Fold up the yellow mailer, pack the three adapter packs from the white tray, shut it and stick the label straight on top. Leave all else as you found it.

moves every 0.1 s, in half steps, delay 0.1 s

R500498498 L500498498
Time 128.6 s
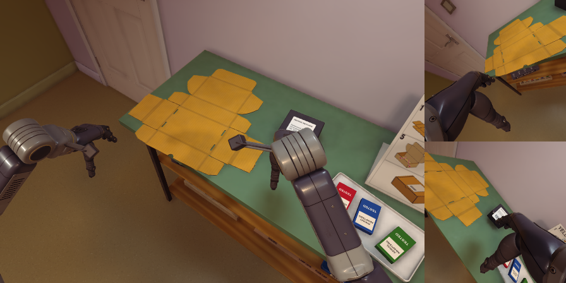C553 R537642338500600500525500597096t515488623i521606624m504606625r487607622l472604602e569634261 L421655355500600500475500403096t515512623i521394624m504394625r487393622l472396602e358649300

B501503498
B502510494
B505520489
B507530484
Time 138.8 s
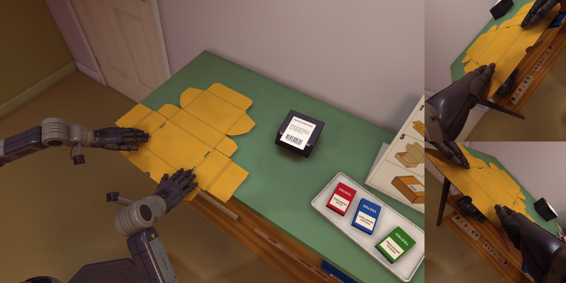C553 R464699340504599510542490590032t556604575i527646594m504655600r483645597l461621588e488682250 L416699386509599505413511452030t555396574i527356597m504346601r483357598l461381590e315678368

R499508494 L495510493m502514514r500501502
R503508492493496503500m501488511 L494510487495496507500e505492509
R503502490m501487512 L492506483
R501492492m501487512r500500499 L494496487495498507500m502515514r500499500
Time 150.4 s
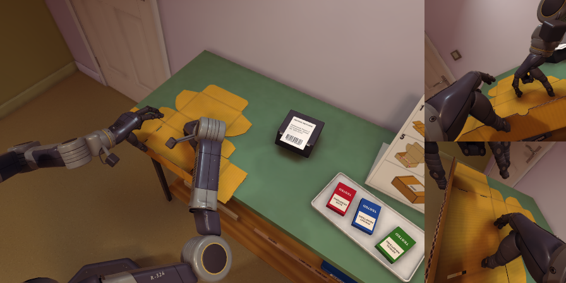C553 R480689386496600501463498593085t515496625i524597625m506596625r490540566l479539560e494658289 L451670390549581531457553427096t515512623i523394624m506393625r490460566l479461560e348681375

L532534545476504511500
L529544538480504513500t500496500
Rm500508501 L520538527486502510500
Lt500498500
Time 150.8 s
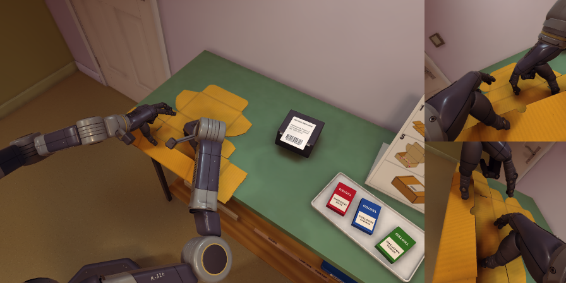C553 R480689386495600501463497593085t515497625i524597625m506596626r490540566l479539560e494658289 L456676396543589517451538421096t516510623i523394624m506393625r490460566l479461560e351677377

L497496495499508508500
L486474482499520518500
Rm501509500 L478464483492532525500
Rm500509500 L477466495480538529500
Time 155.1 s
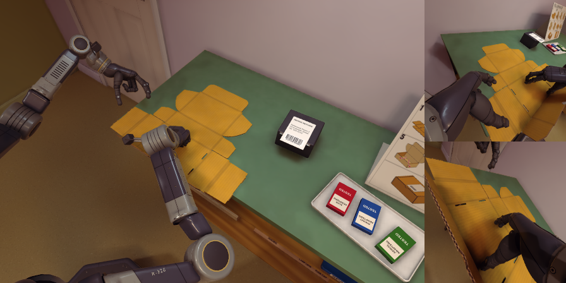C553 R465689382504600502511498599096t515491624i524602625m507601625r490540566l479539560e495658287 L426672427530566431419479445089t515505624i523402625m506400625r490460566l479461560e348657388

R499518496505500493500 L492512503497494493500
R499516496512500488500 L493512505497494493500
R499516492518500484500e503518476 L493510505497492493500
R499514492520500485500t502502501m500503501 L492510503497492493500
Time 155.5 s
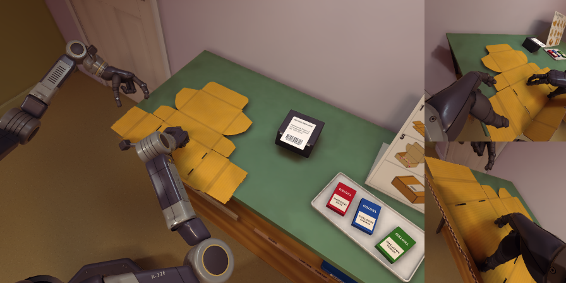C553 R465689382512599511510488599096t514490624i524603625m506600625r490540566l479539560e496660284 L425674429537563431421481441089t515505624i523402625m506402625r490460566l479461560e346661386

R499514492520500485500m500504501 L493514503497494493500
R499514492518500486500 L506536503491494493500
R501516494516500488500t502502501m500504500 L518556503485496492500
R502516498511500492500t502502501 L529550496487498492500
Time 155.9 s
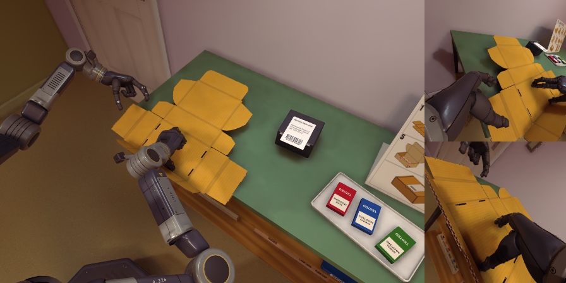C553 R464689381522594524508473596096t514491624i524603625m506602626r490540566l479539560e495664280 L425682429543555429423482439089t515505624i523402625m506402625r490460566l479461560e347666384

L532528488495502495500
R504516499502500498500 L535514479499504496500
Rt503503501 L536508475
L526496475500500498500r500500501
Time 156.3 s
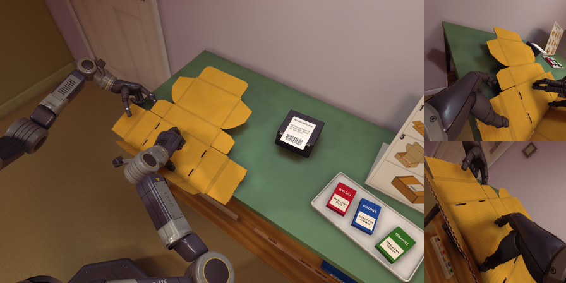C553 R464689381524593527507471595096t514490624i524603625m506603625r490540566l479539560e495665280 L433686426544552427421483441089t515505624i523402625m506402625r490460565l479461560e351669383

L509480477502500498500e486510496
Rt503504501 L501460478506496499500
L502442472510494501500
L511440463514492504500
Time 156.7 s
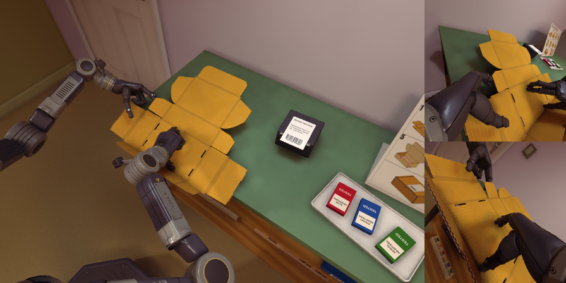C553 R464689381524593527507471595096t514490624i524603625m507603625r490540566l479539560e495665279 L434680422545554429422485439089t515505624i523402625m506402625r490460566l479461560e348670382

Rt504505502m499502500 L522448459515490508500
L539464453516490512500i501500501
L552478449516490514500i502500501
Rt504505502m499502500 L557496454516490514500e515490506
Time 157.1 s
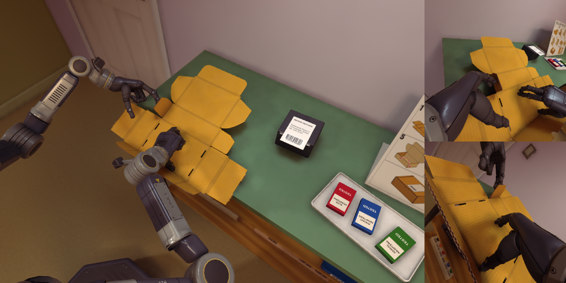C553 R464689381524593527507470595096t514490624i524603625m507603625r490540566l479539560e495665279 L442670411545567441429487431089t515505624i523401626m506402625r490460566l479461560e346671381

L556508464514492512500i502501500e519488507
L548520475511494510500i501501500e522494503
Rt504505502 L537528483507496507500
Rm499501500 L521520491
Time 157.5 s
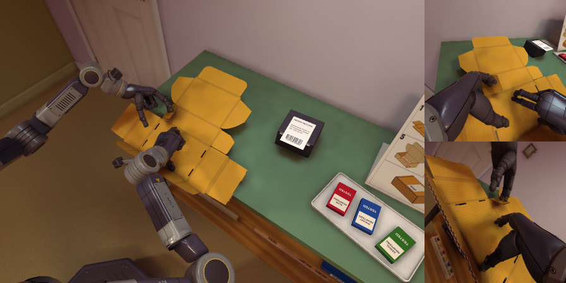C553 R464689381524593527507471595096t514491624i524603625m506603625r490540566l479539560e495665280 L451673406543575449433488426089t515505624i525402626m506402625r490460566l479461560e349670382

L504506499i499500500
L478480511494502499500m501499501
L454462522492504497500
Rt505506502m499500501 L437468529496506497500
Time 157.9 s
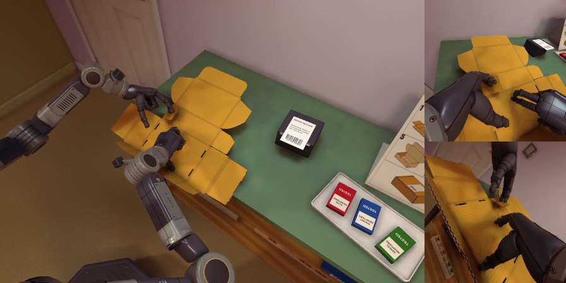C553 R464689381524593527507471595096t515491624i524603625m506603625r490540566l479539560e495665280 L448671408542573447433487427089t515505624i524402626m507401625r490460566l479461560e349669383

L429484532504510501500
R506516503497502504500 L416504535520520505500e455494502
R507516505491502509500m499500501 L405520531531528506500e446500496
R509520505482502514500 L398534510534534505500e440518483
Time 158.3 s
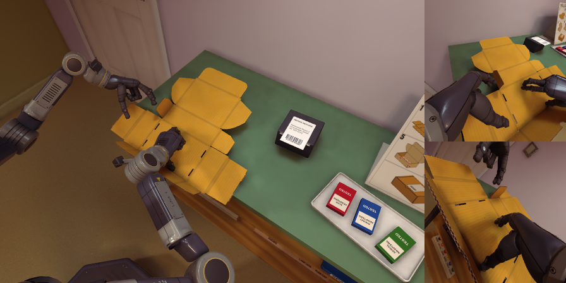C553 R464689381522595523508474596096t515491624i524603625m506603625r490540566l479539560e496664281 L429671415534581452424494436089t515505624i524402626m507401626r490460566l479461560e339668382

R509522505477502517500m499499501 L398542481532536503500e436536467
R509524505475502521500 L403540458532530501500e432552450
R507526505475502521500 L411536441535522497500e433564430
R506526501482502516500 L424536426538514491500e441580403
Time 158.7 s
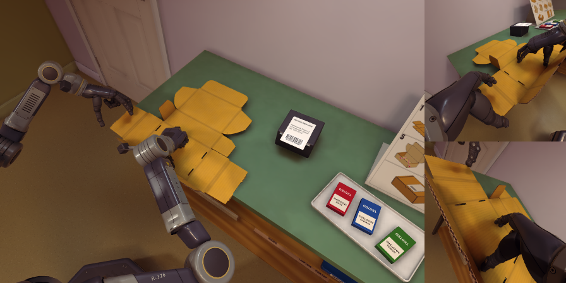C553 R465689382508599506510493599096t514490624i524603625m506602626r490540566l479539560e495659286 L407680408525591468411508454089t515505624i524402626m507401626r490460566l479461560e324680371

R504526499488502510500t506507502m499500500 L435532420538508485500e459590379
R503524496493502505500t506508502 L448526428533504484500e481580380
R503524496 L461518446524502487500
L480510471513502494500
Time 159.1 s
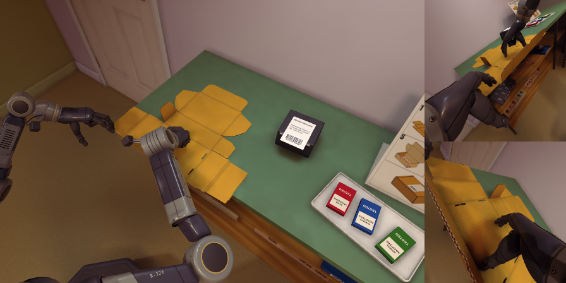C553 R465690382504600501510498599096t515491624i524603625m507603624r490540566l479539560e495658287 L396686394534593490412528462089t515505624i524402626m507401626r490460566l479461560e319697346

Rm498498501
R500524498496502501500
Ri500499500m498498502 L502502500
L501504494500498500500t500503500i500496500m499497500
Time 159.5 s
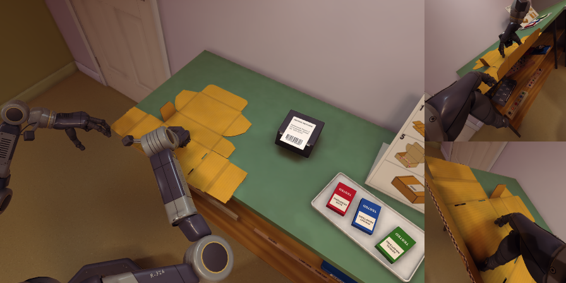C553 R465690382504600501510498599096t515490624i524603625m506603624r490540566l479539560e495658287 L395686392535593492412529463089t515505624i524402626m507401626r490460566l479461560e319698344

Rt505509502 L503512468500492498500
L506520444500486498500
L520518446502488498500t500501500
Rm498498502 L534514460503492496500
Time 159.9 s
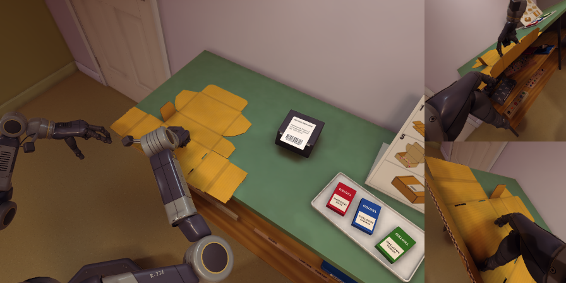C553 R465689382504600502510498599096t515491624i524602625m506603625r490540566l479539560e495658287 L396689385536593495415531457095t515508624i524398626m506398626r490460566l479461560e324703334

L538510475
Rt505509502 L534504487
Rt504509502 L529496512500504500500
L527488540500506500500
